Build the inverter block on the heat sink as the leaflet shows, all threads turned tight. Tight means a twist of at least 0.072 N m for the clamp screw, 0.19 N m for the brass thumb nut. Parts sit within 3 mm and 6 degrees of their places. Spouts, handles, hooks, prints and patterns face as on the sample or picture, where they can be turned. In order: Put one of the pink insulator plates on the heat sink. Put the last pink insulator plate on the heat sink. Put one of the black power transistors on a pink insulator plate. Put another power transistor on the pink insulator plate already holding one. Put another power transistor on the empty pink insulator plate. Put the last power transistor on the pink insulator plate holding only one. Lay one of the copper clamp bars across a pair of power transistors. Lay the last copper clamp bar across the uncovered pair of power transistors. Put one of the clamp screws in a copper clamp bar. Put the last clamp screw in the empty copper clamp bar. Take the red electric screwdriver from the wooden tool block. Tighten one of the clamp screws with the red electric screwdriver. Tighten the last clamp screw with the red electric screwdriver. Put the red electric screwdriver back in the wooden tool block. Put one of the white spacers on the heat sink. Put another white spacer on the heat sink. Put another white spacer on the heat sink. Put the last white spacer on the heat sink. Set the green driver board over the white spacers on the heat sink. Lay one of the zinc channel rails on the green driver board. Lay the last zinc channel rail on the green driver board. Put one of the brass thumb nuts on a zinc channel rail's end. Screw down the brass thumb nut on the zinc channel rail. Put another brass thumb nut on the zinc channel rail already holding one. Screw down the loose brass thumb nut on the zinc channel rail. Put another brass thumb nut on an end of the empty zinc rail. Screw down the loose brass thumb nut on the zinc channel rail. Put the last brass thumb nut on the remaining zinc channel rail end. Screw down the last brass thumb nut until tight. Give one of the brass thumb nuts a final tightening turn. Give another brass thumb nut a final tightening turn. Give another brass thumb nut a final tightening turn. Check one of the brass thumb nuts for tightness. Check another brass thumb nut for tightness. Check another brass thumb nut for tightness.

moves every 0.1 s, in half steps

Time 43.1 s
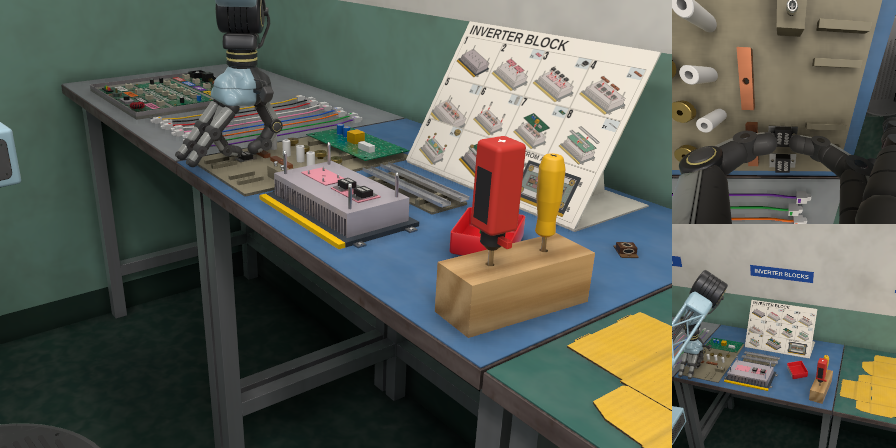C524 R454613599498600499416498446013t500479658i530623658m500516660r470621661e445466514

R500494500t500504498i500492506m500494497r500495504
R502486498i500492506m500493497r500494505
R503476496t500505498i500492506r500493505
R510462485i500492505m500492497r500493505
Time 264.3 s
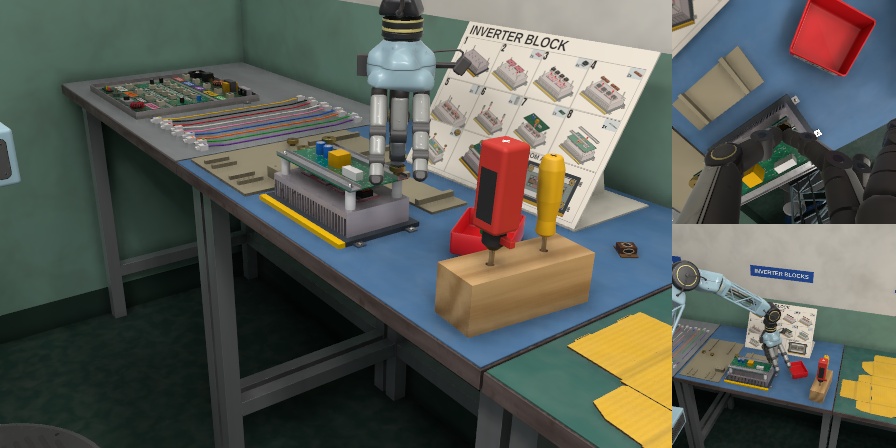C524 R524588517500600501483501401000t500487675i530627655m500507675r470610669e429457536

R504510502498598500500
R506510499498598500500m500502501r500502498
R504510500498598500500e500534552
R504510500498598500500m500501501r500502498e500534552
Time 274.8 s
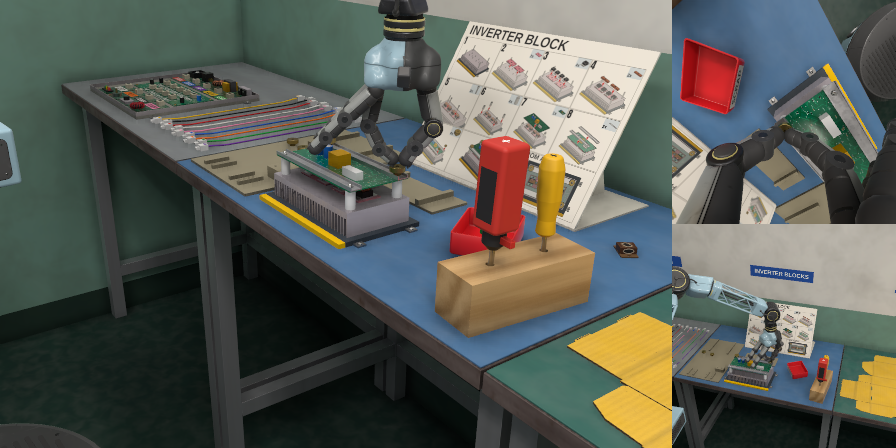C524 R524587517499600500401499512000t500488675i530627655m500510677r470625657e428471558

R500490502500468498500
R500496500500448500500
R500500504500432500500r500502498
R500500502500420500500
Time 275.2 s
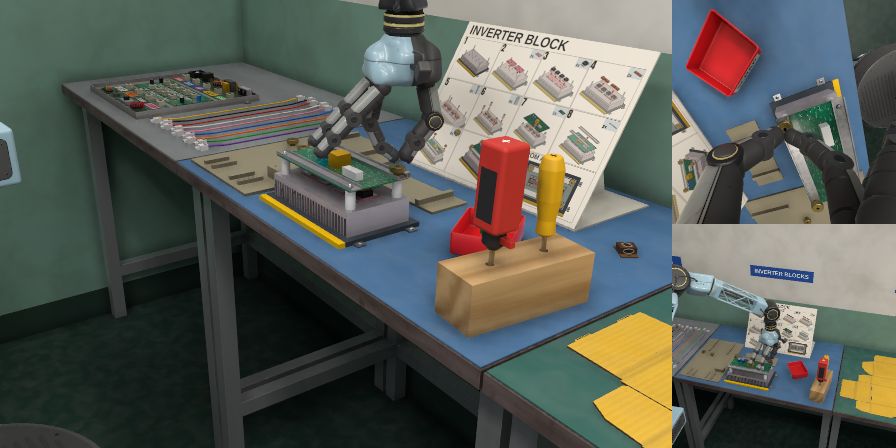C524 R524586518500600500403500476000t500488675i530627655m500510677r470626656e427466554

R500500500500412500500
R500500500502408500500
R498500498502406500500
R500498498500406500500
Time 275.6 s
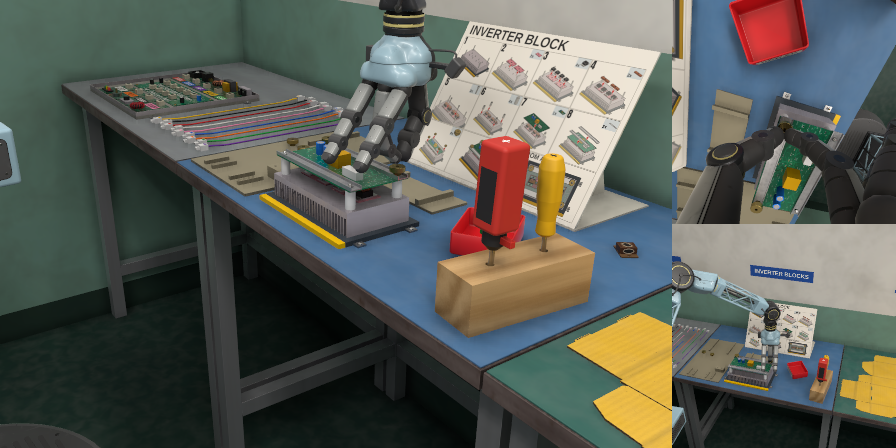C524 R524586517500600500440500420000t500488675i530627655m500510677r470626655e427460545

R500500500500404500500
R500500502500404500500e502482464
R498500500502404500500r500502498
R500500500502404500500
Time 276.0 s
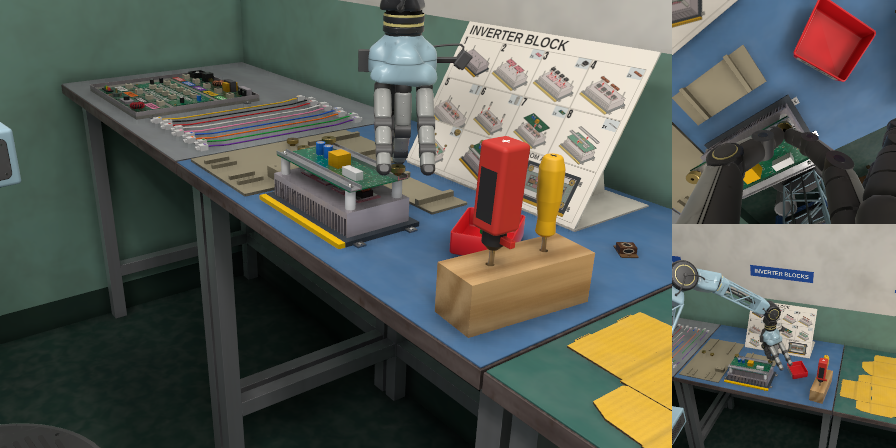C524 R524586518500600500508500400000t500488675i530627655m500510677r470627655e428456537

R500500496500406500500
R500500498500406500500r500502498
R500500502502404500500
R500500500502404500500
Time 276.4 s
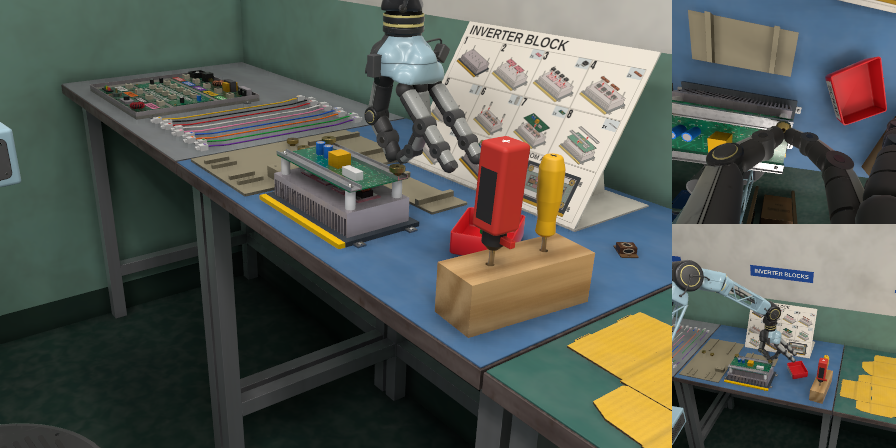C524 R524586518500600500571500430000t500488675i530627655m500510677r470628653e429453527

R500498498500406500500
R498500500500406500500
R500500500500404500500
R500500498502404500500
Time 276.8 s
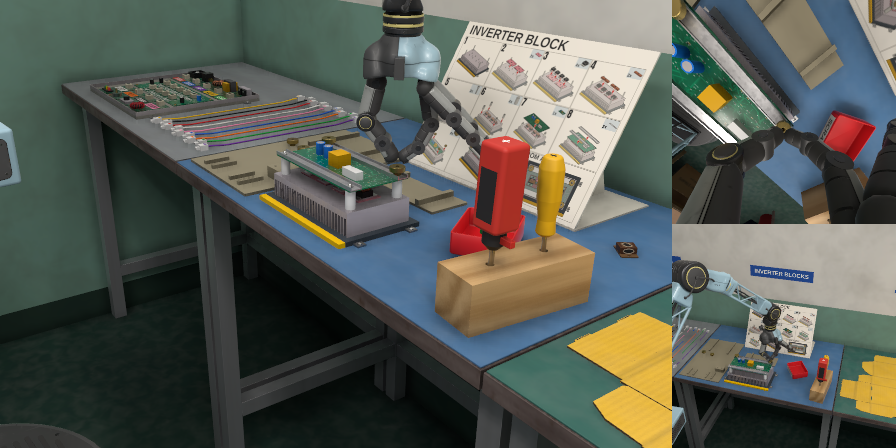C524 R524586517500600500600500494000t500488675i530627655m500510677r470629653e429451519

R500500500502406500500
R500500500500406500500
R500500500500404500500
R500500500500404500500
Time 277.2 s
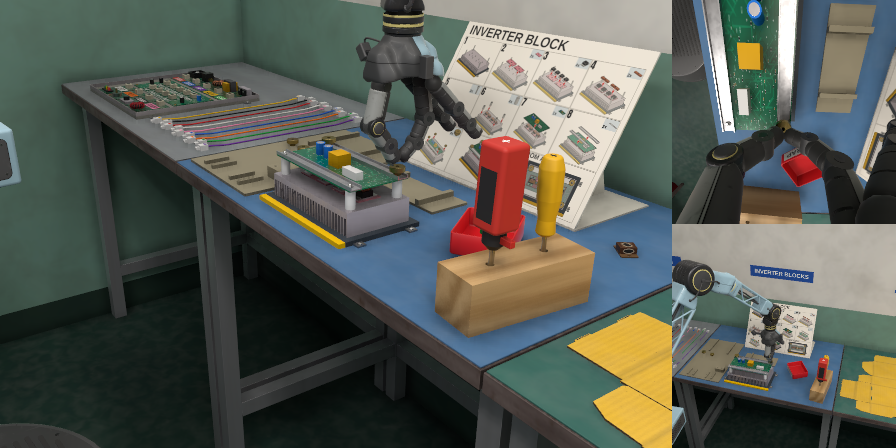C524 R524586518500600500579500561000t500488675i530627655m500510677r470629653e430450510

R500500498500406502500e506500467
R500500500500406502500
R500500500502404500500
R500500498502404500500
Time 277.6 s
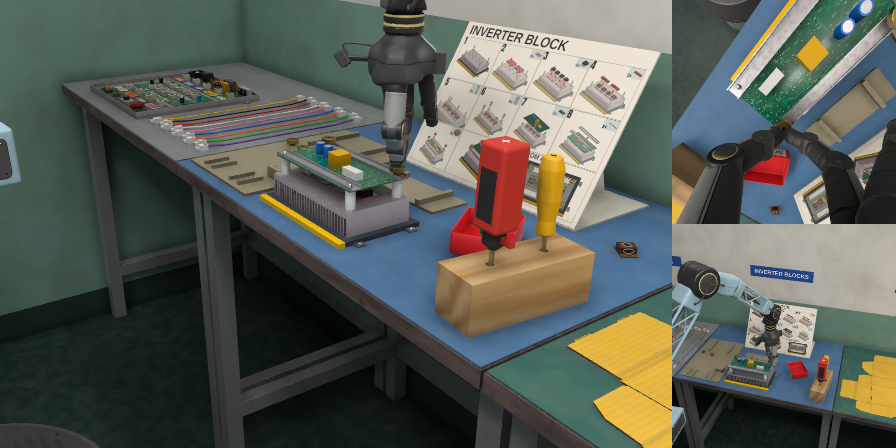C524 R524586517500600500519500598000t500488675i530627655m500510677r470629653e431450502

R500500500502406500500
R500502502500406500500
R498500502500404500500
R498500500500404500500
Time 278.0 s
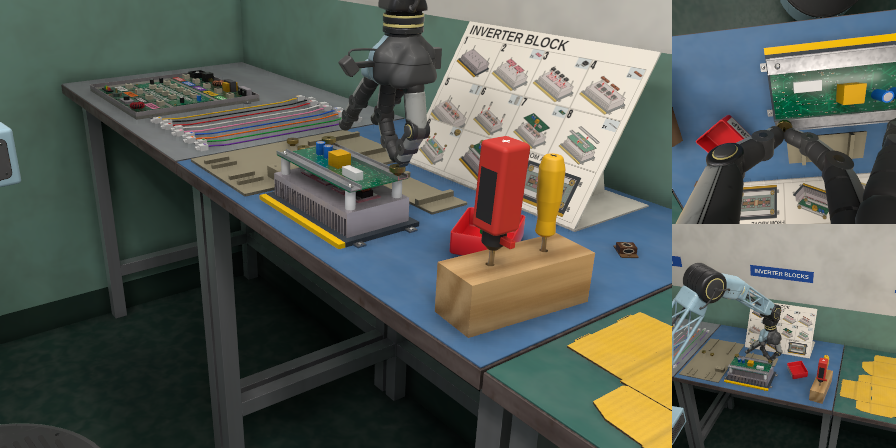C524 R524586518500600500450500587000t500488675i530627655m500510677r470629653e433450494

R500500498502404500500
R500500498502406500500
R500498500500406500500
R500500502500410500500
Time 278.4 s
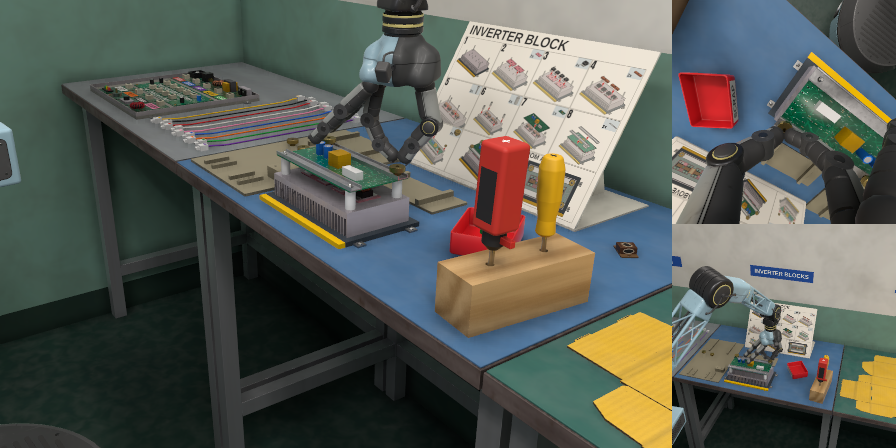C524 R524586517500600500405500532000t500488675i530627655m500510677r470629653e434452485

R500502502500420500500
R500506500500436500500
R500510500500452500500
R500512500500472502500e511516475
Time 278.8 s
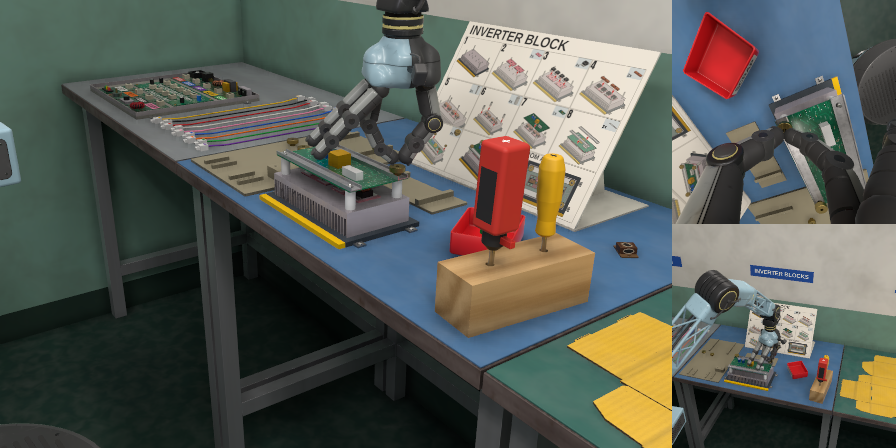C524 R524587518500600500401500483000t500488675i530627655m500510677r470629653e435454479

R500514498e509516475
R500512500502510500500
R500514500500528500500
R500516500500548500500
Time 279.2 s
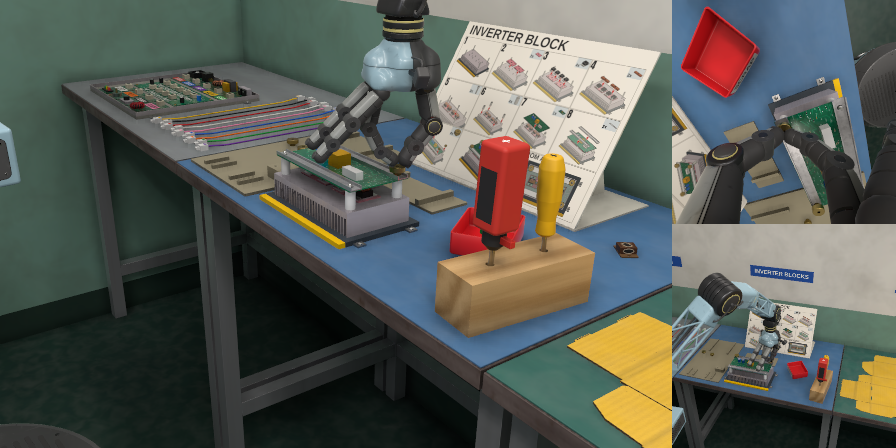C524 R524588517500600500401500487000t500488675i530627655m500509676r470629653e436456477

R500514500500566500500
R500514500500582500500
R500514502498592500500
R500514502498598500500
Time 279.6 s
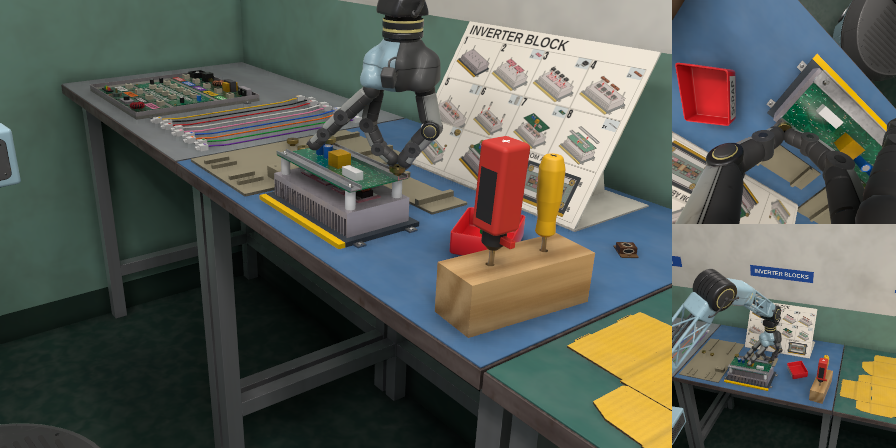C524 R524588517500600500409500541000t500488675i530627655m500510675r470629653e435453484

R500514502500598500500
R500514502500598500500
R502514502500600500500
R502514500500600500500
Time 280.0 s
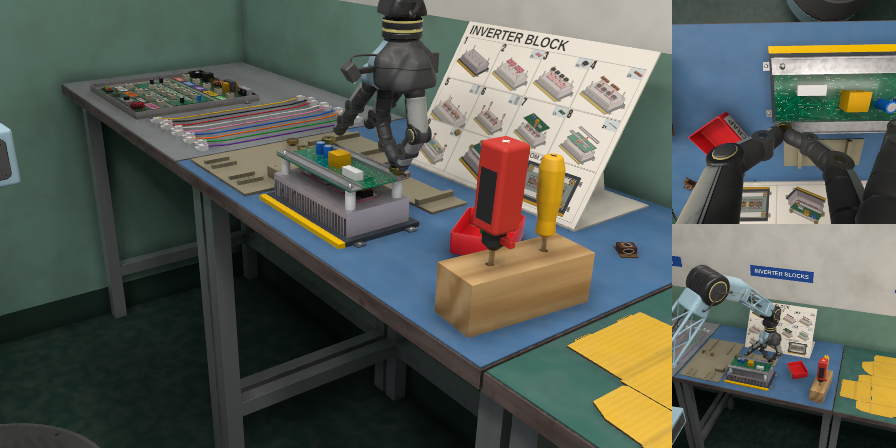C524 R524588517500600500451500587000t500488675i530627655m500509675r470629653e433451492

R502514500500598500500
R502514502498598500500
R502514502498598500500
R502514500500598500500
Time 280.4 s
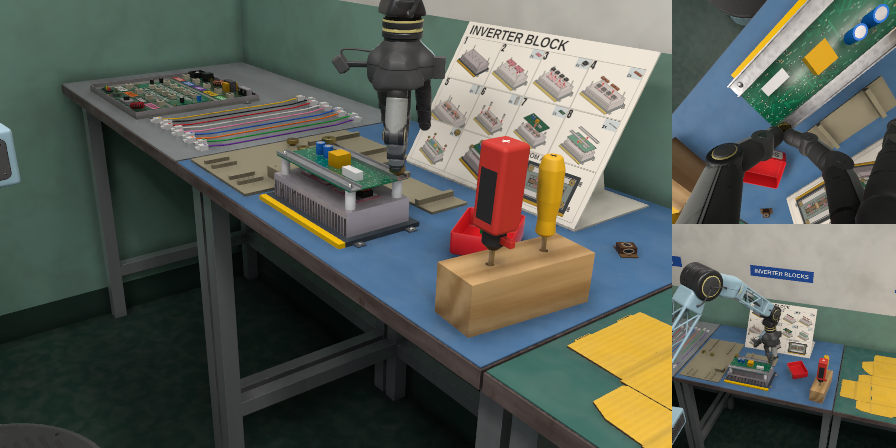C524 R524588518500600500529500596000t500488675i530627655m500509675r470629653e432451501

R502514498500600500500t500501500
R502514498500600500500
R502514498500598500500
R502514498498598500500
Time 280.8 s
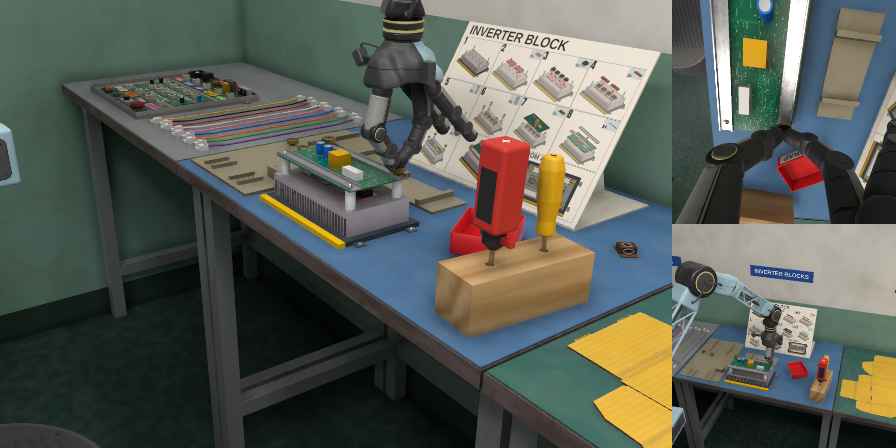C524 R524588518500600501585500553000t500487675i530627655m500508675r470629653e431451509

R502514498498598500500
R502514498498600498500
R500514498498600498500
R500514500498598500500
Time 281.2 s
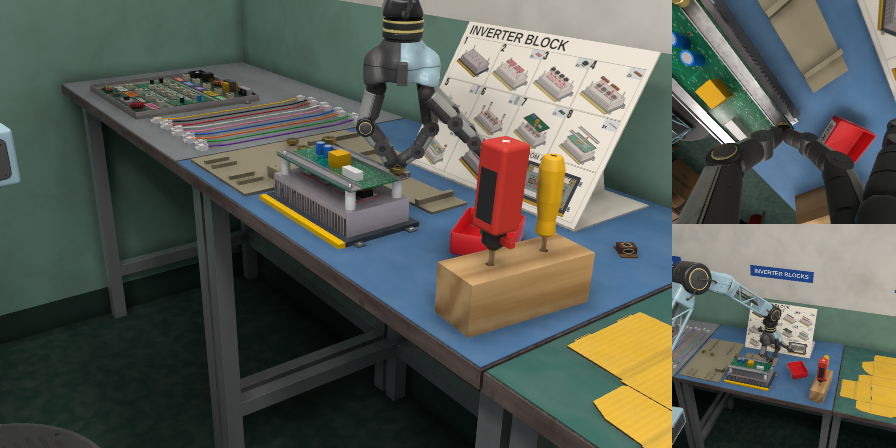C524 R524588518500600500599500484000t500487675i530627655m500508675r470629653e430452518

R502514500500598500500
R502512500500598500500
R500512500498598500500
R500512502498598500500
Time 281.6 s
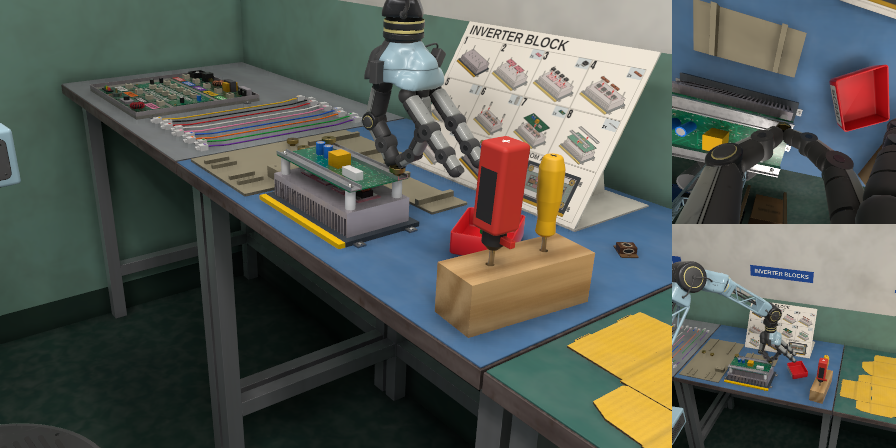C524 R524588517500600501564501423000t500487675i530627655m500508675r470629653e430454526

R500512502498598500500
R502512502498600500500
R502512502498600500500
R502512502498598500500
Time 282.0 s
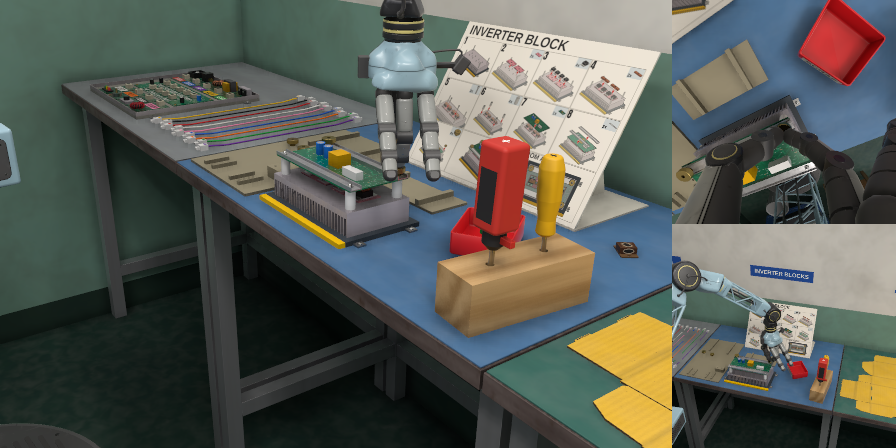C524 R524588517500600501497501400000t500488675i530627655m500508675r470629653e429457536

R502512502498598500500
R502512500498598500500
R502512500498598500500
R502512500500598500500
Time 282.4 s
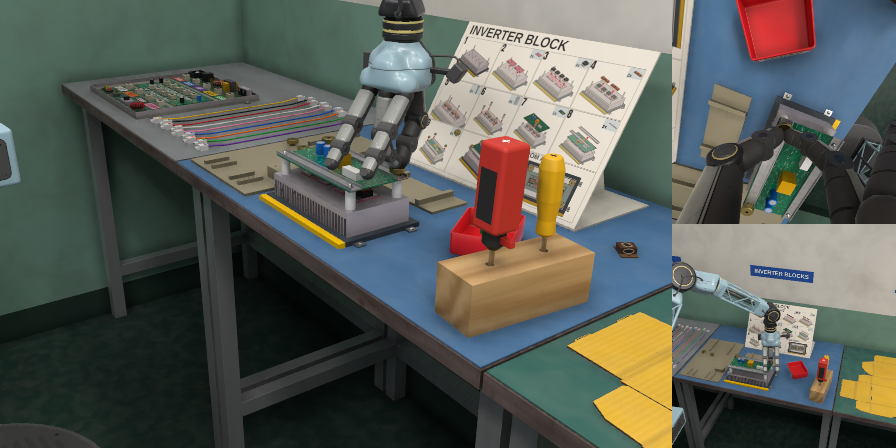C524 R524588518500600500433500426000t500488675i530627655m500509675r470629653e428461545

R502512500500596500500
R502512500498592500500e501542556
R502512500498584500500e501546558
R502512500498572500500e501536544
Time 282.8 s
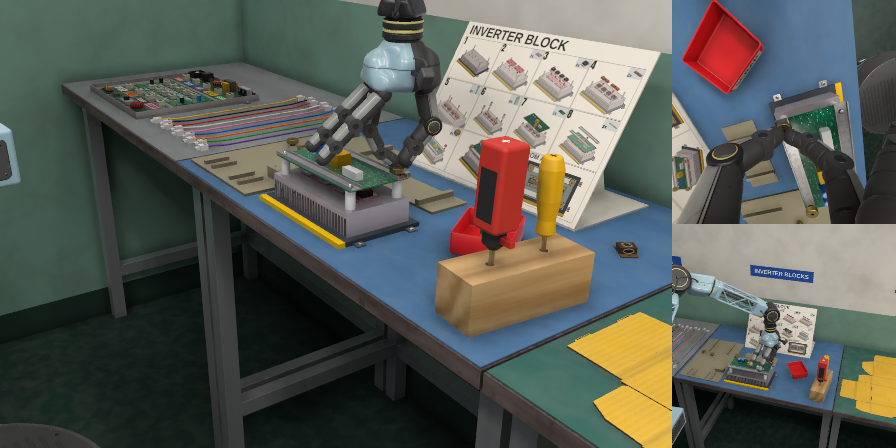C524 R524588517500600500401500483000t500488675i530627655m500509675r470629653e428468555

R502510500500556500500e503526528
R502510500500538500500
R502510500500520500500
hold
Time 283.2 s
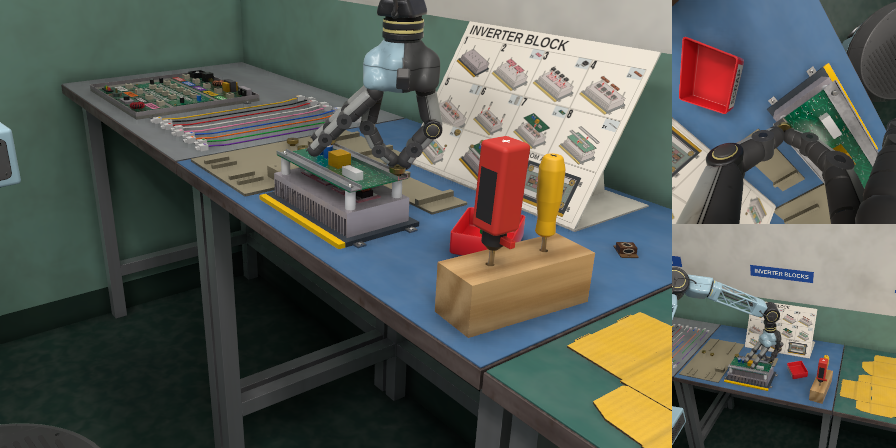C524 R524588517500600500401500512000t500488675i530627655m500509675r470629653e428471559

hold
R502498500
R502488500500498500500
R502486500500484498500
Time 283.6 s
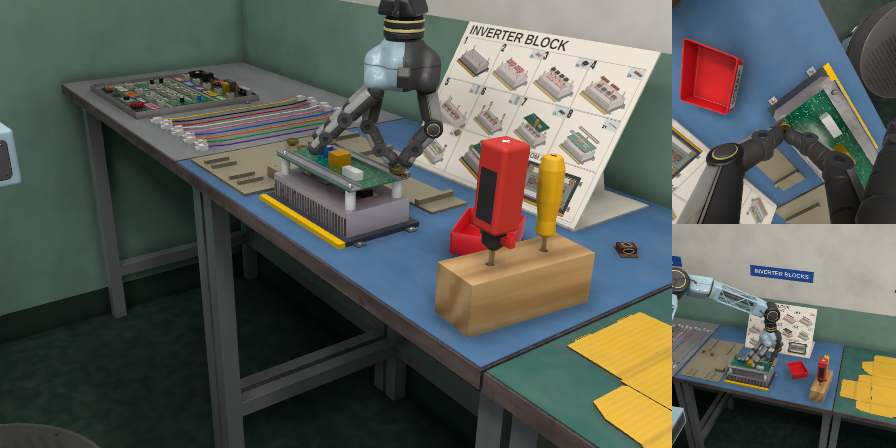C524 R524587517499600500401499512000t500488675i530627655m500510677r470629653e428471558

R500490500500468498500
R500498502500448500500
R502500502500432500500
R500498500500420500500
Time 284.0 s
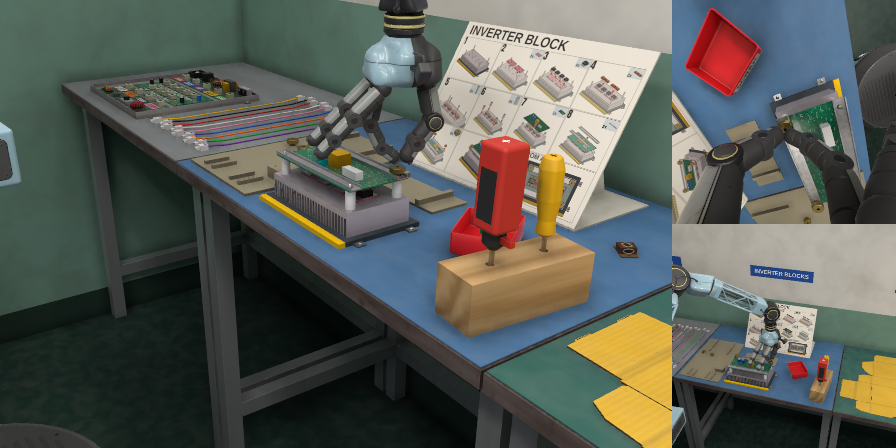C524 R524586518500600500403500476000t500488675i530627655m500510677r470629653e427467554

R498500500500412500500
R500500500500408500500
R500500500500408500500
R500498500502410500500
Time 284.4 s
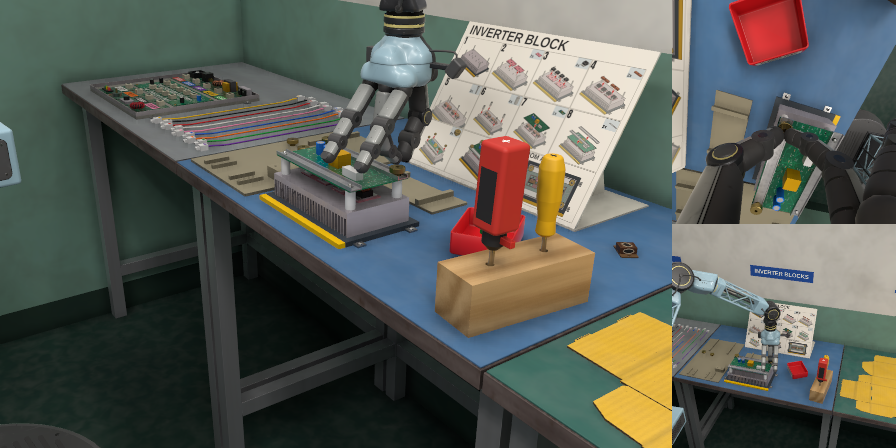C524 R524586517500600500440500420000t500488675i530627655m500510677r470629653e427461546

R500500500502408500500
R500500500500406500500
R498500500500404500500
R500500500502404500500e502484464
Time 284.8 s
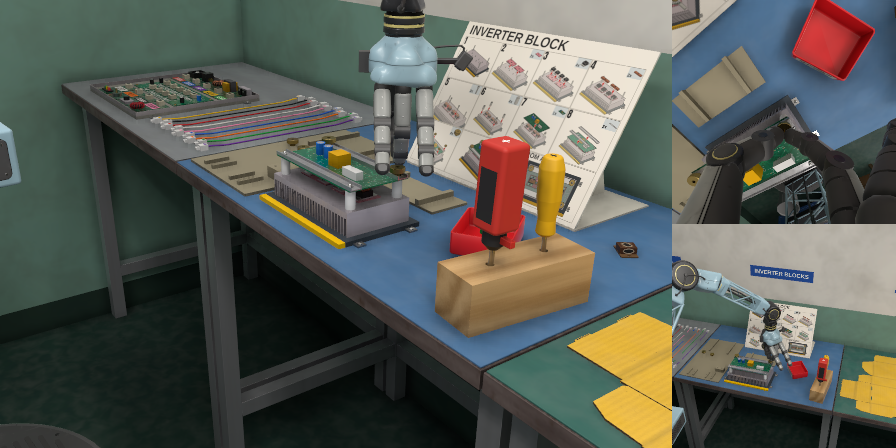C524 R524586518500600500506500400000t500488675i530627655m500510677r470629653e428456537

R500500498502404500500
R500500498500406500500
R500498498500406500500
R500500498500404500500
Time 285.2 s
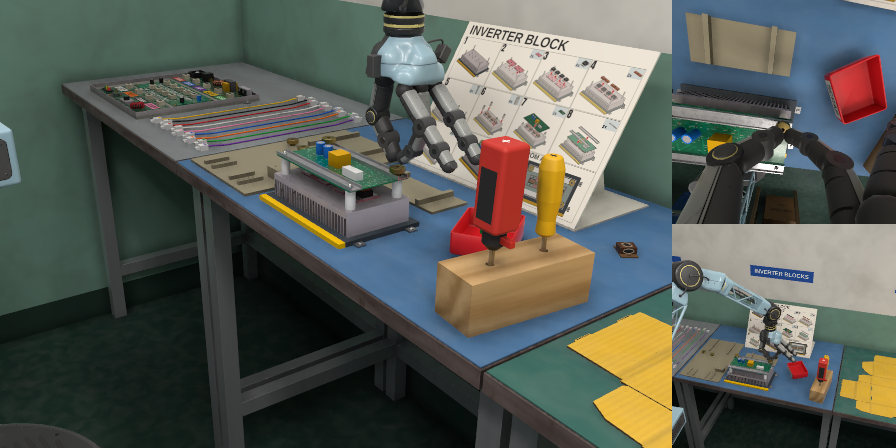C524 R524586517500600500570500428000t500488675i530627655m500510677r470629653e429453528

R500500500502404500500
R498500500502406500500
R498500500500406500500
R500500500500404500500
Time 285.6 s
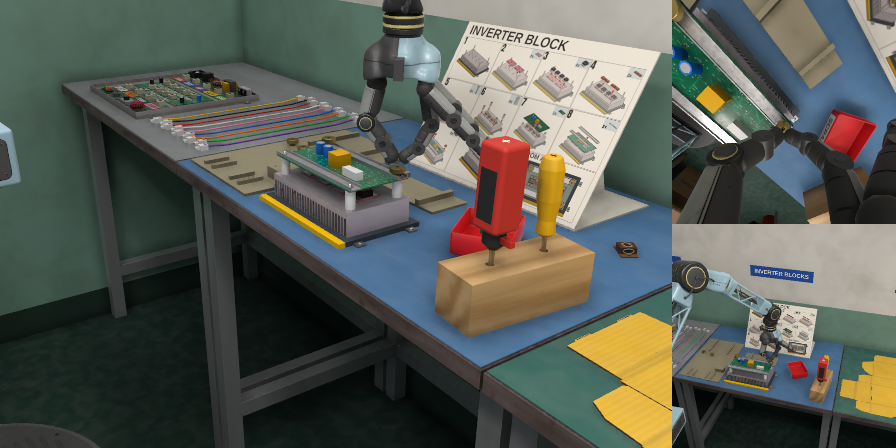C524 R524586517500600500599500483000t500488675i530627655m500510677r470629653e429451519

R500500500500404500500
R500500500502406500500
R500500500502406502500
R500500500500404500500
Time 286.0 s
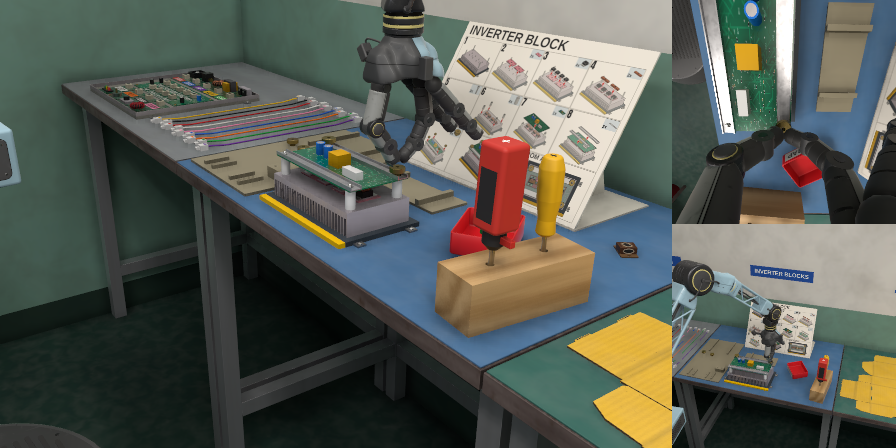C524 R524586517500600500580500559000t500488675i530627655m500510677r470629653e430450510

R500500500500404500500
R500500500500404500500
R500500500502406500500
R500500500502406500500
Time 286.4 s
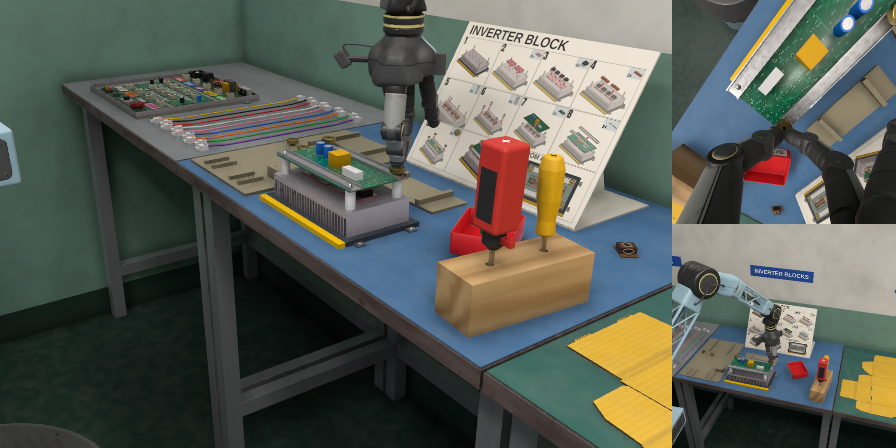C524 R524586517500600500521500598000t500488675i530627655m500510677r470629653e431450502

R500500500500404500500
R500500500500404500500
R500500502500404502500
R500500500500406500500
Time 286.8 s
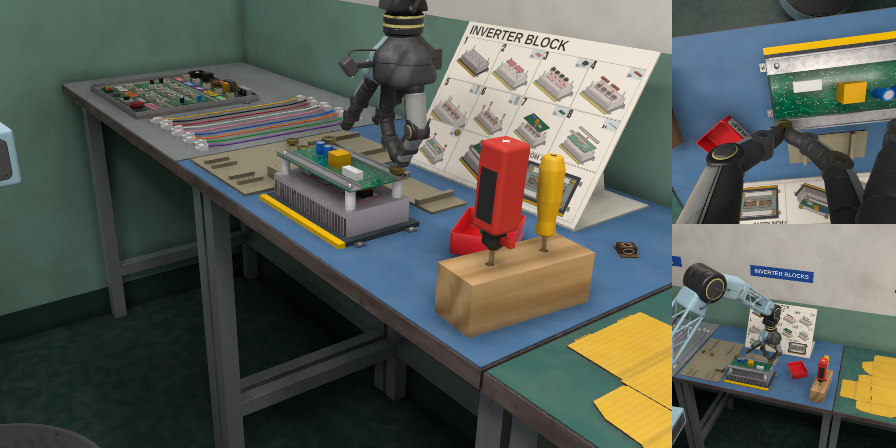C524 R524586517500600500451500587000t500488675i530627655m500510677r470629653e433451494

R500500498502406500500
R498500498502404500500
R500500500500404500500
R500500502500410500500
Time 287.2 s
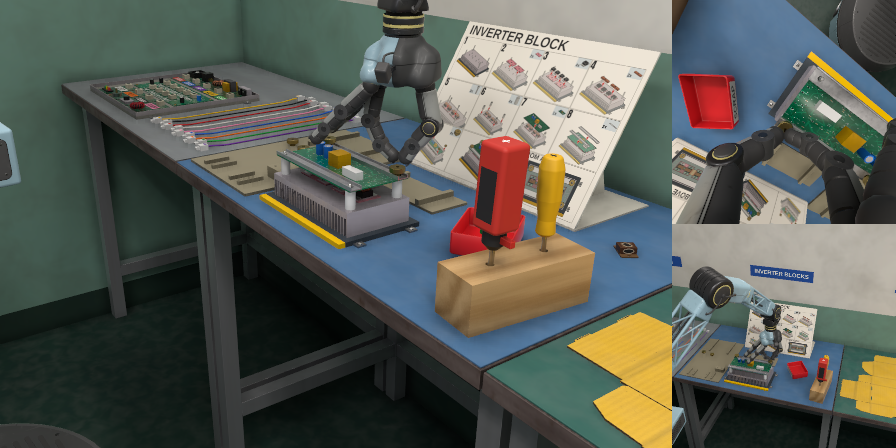C524 R524586517500600500406500534000t500488675i530627655m500510677r470629653e434452485

R500500502500420500500
R500504500502434500500
R500510500502450502500
R498514500500470502500e511514476
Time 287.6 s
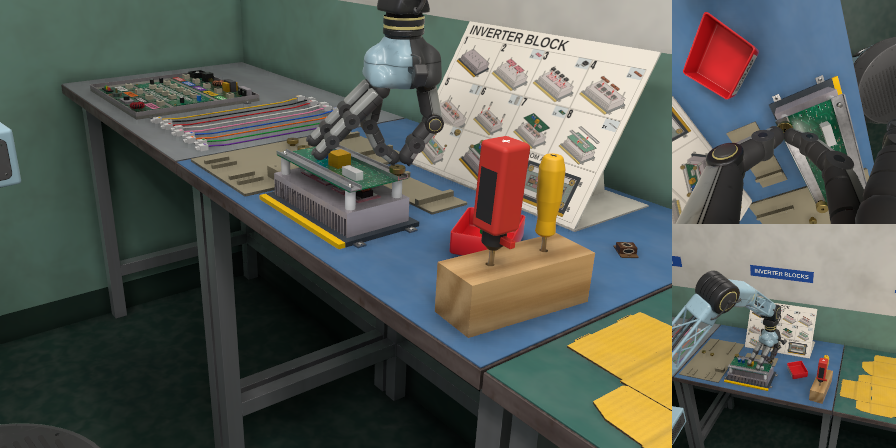C524 R524587517500600500401500484000t500488675i530627655m500510677r470629653e436455478

R498514500500488500500e510512481
R500512502500508498500e505508491
R500514502500526500500e503504506
R500514502500546500500
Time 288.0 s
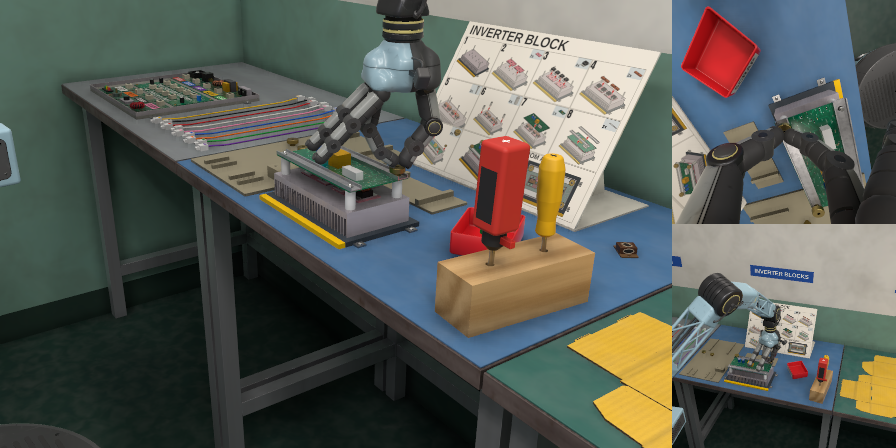C524 R524588517500600500402500483000t500488675i530627655m500509675r470629653e436456476

R500514502500566500500
R500514502500580500500
R500514502500590500500
R500514502500596500500
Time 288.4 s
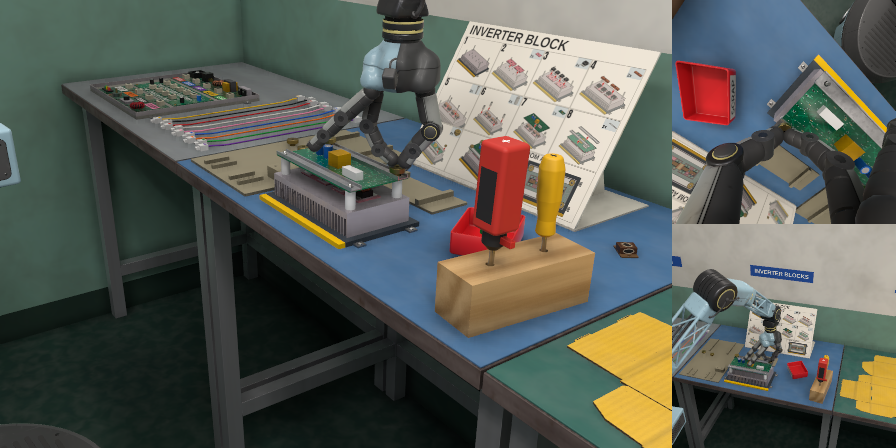C524 R524588517500600500405500531000t500488675i530627655m500509675r470629653e435454483

R502514502500600500500
R502514502498600500500
R502514502498598500500
R502514502500598500500
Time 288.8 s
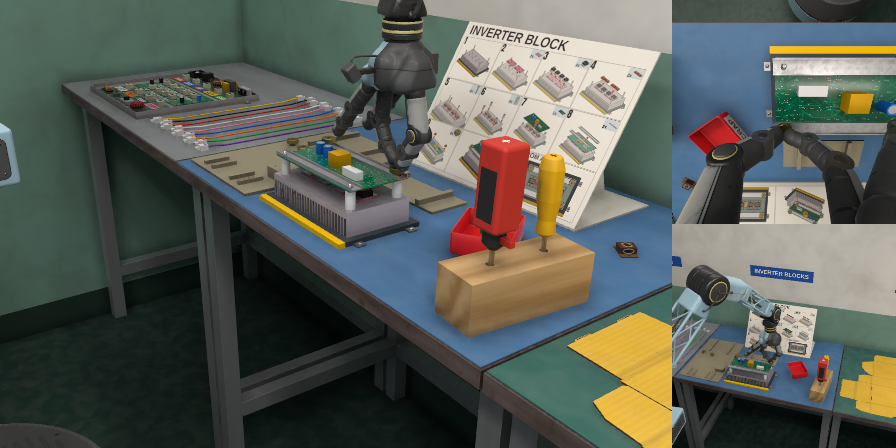C524 R524588517500600500457500590000t500488675i530627655m500509675r470629653e434452492

R502514502500598500500
R504514502500598500500
R504514500500600500500
R502514500500600500500
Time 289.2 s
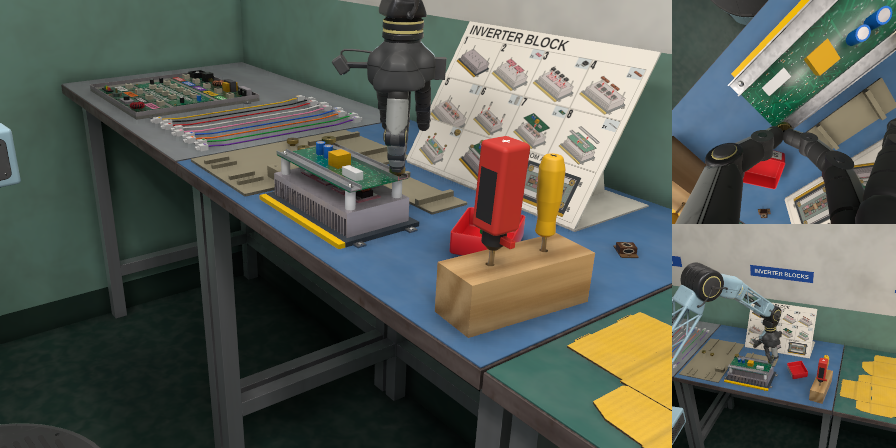C524 R524588517500600500527500596000t500487675i530627655m500508675r470629653e433451500

R502514500498598500500
R502514500498598500500
R502514500500600500500
R502514498500600498500
